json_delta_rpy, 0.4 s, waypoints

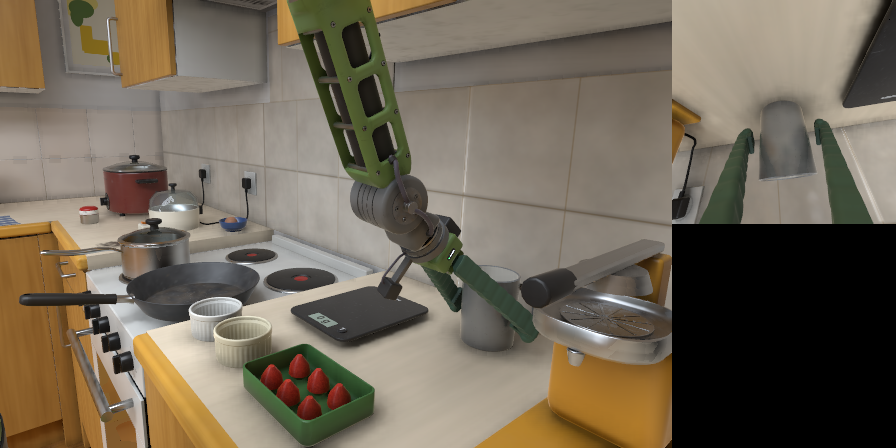R 867 8 49, 75 -4 -67, 5 100 0, 122. Camera 227 -391 351, 60 77 -21, 79 -61 1

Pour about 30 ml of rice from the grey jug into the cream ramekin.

{"arm": {"position": {"x": 12.1, "y": -1.1, "z": -10.8}, "rotation": {"roll": -0.1, "pitch": -0.3, "yaw": 0.0}}}
